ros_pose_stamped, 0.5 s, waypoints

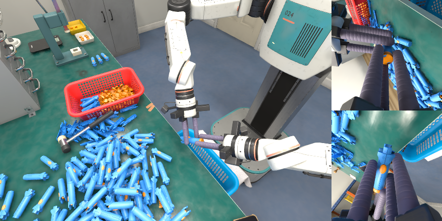R 671 48 862, 19 54 -82, -12 -82 -56, 32. L 658 88 887, 39 -79 -48, -21 43 -88, 21. Camera 933 310 1439, -34 -56 -75, -84 54 -2
right_pose: {position: {x: 0.6709, y: 0.0480, z: 0.8619}, orientation: {x: -0.950, y: 0.086, z: -0.075, w: 0.290}}
right_gripper: {position: 0.0319}
left_pose: {position: {x: 0.6576, y: 0.0881, z: 0.8866}, orientation: {x: -0.193, y: 0.838, z: -0.496, w: 0.119}}
left_gripper: {position: 0.0214}

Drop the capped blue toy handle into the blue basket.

right_pose: {position: {x: 0.6707, y: 0.0494, z: 0.8624}, orientation: {x: -0.950, y: 0.086, z: -0.074, w: 0.291}}
right_gripper: {position: 0.0004}
left_pose: {position: {x: 0.6542, y: 0.0950, z: 0.8897}, orientation: {x: -0.197, y: 0.840, z: -0.490, w: 0.125}}
left_gripper: {position: 0.0001}
